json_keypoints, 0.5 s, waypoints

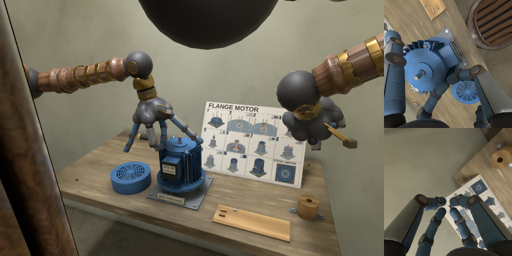R 579 -412 289, 78 -26 -57, 12 95 -27, 19, tips 0 -19 179, 19 0 178, 0 19 178, -20 0 178. L 490 56 194, 9 -16 -98, -97 -25 -4, 4, tips 0 11 163, 134 0 168, 1 -12 163, -134 0 168. Base. Camera -137 -316 569, 85 35 -39, 38 -93 -2
{"right": {"points": [485.9, -380.6, 357.1, 576.8, -430.7, 293.9, 581.6, -393.5, 283.3], "thumb": [0.0, -19.3, 178.6], "index": [19.2, -0.2, 178.4], "middle": [0.2, 19.3, 178.3], "ring": [-19.6, -0.5, 178.3]}, "left": {"points": [479.3, 75.0, 312.5, 478.2, 53.4, 193.9, 501.0, 59.2, 194.9], "thumb": [0.0, 11.1, 162.5], "index": [133.7, 0.1, 167.7], "middle": [0.6, -12.0, 162.5], "ring": [-134.0, -0.1, 167.6]}, "base": [0.0, 0.0, 0.000]}

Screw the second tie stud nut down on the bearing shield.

{"right": {"points": [486.6, -380.3, 357.6, 577.0, -430.6, 293.7, 581.8, -393.2, 283.1], "thumb": [0.0, -19.4, 178.6], "index": [19.4, -0.2, 178.5], "middle": [0.2, 19.3, 178.2], "ring": [-19.9, -0.4, 178.4]}, "left": {"points": [485.9, 62.9, 313.7, 484.1, 62.6, 193.3, 499.1, 49.5, 194.7], "thumb": [0.0, 5.3, 158.8], "index": [131.5, 0.1, 168.4], "middle": [0.3, -2.7, 156.6], "ring": [-131.2, -0.1, 169.4]}, "base": [0.0, -0.1, 0.001]}
